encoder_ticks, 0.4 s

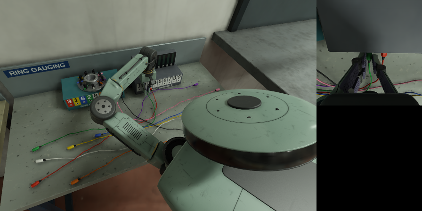R joints -15 110 80 98 -111 -97 -56, 622 -296 57, 1 0 -100, -49 -87 0, 13. Torso joints 583. Base. Camera 168 288 792, 34 -55 -76, -80 -60 8
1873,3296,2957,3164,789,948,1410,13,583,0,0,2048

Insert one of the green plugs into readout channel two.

1896,3290,2968,3120,801,942,1432,0,583,0,0,2048
